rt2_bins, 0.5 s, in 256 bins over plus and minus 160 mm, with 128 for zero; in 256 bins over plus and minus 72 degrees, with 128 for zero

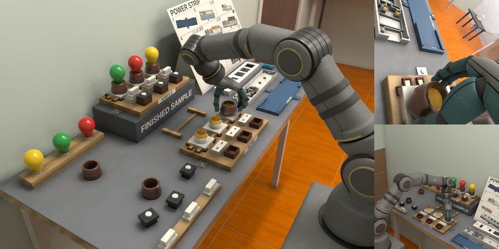R 462 -190 51, 0 0 -100, -76 -65 0, 55, tips 12 5 104, 20 73 106, 5 73 105. Base. Camera 92 645 578, 44 -71 -54, -85 -52 0

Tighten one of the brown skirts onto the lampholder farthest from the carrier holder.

0 128 128 129 128 128 232 79 128 128 128 128 128 128 128 128 128 128 128 128
